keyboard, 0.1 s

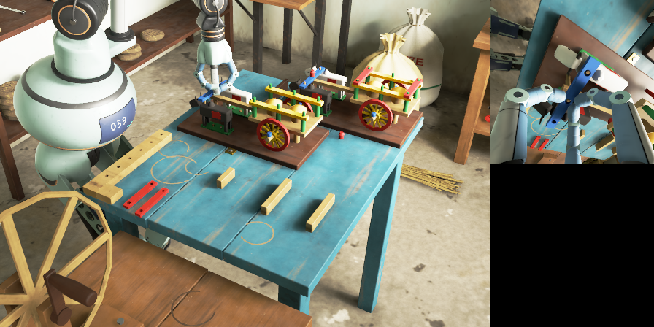R -80 757 1388, 4 100 -8, 85 -8 -52, 13, tips 0 -19 132, 8 8 130, -10 8 130. Base. Camera 849, 0 58 81, 100 1 0

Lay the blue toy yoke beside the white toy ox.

> f4 s1 x12
